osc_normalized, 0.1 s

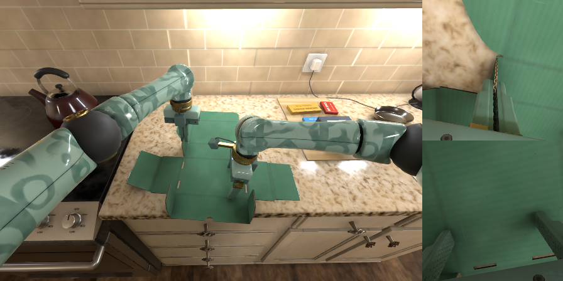R 439 -64 16, 1 17 -98, 100 -6 0, 100. L 589 95 53, -14 1 -99, -9 -100 0, 2. Base. Head 0 46. Camera 129 -1 511, 70 0 -72, 0 -100 0

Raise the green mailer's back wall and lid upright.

[0.000, 0.000, 0.000, 0.000, 0.000, 0.000, -0.82, -0.022, 0.003, 0.013, -0.012, -0.082, -0.001, 0.94, 0.000, 0.000, 0.000, 0.000, 0.000]
